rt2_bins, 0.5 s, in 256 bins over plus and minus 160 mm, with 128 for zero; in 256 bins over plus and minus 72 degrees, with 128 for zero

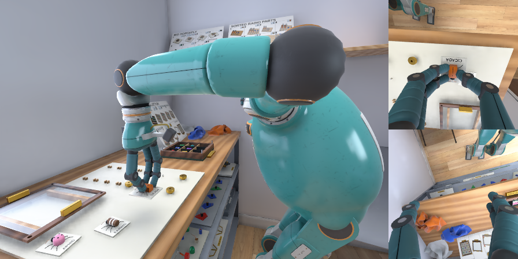R 291 -358 245, 0 0 -100, 0 100 0, 126, tips 0 -75 146, 12 74 147, -12 74 147. L 275 526 103, 1 -5 -100, -20 98 -5, 11, tips 0 14 146, 12 -15 147, -12 -15 147. Base. Camera -43 822 299, 51 -84 -17, -86 -52 -3

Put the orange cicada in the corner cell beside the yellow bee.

0 128 128 128 128 128 128 0 128 128 128 128 128 128 128 128 128 155 37 131 126 126 129 255 128 128 128 128 128 128 128 128 128 128 128 128
